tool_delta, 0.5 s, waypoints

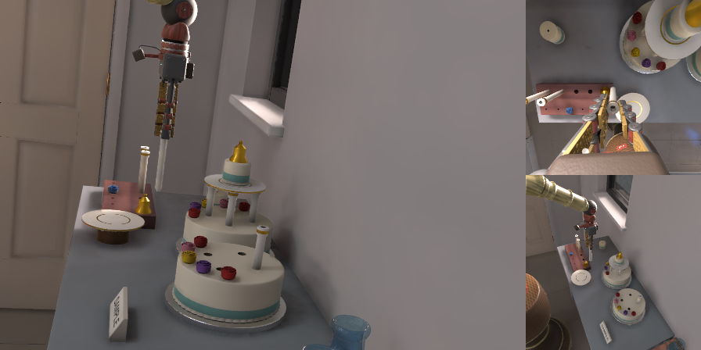R -194 258 1451, 0 100 0, 26 0 -97, 19. Base. Camera 509, 3 22 97, 99 -15 0

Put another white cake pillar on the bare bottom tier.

R530698478499500493492 B500500500
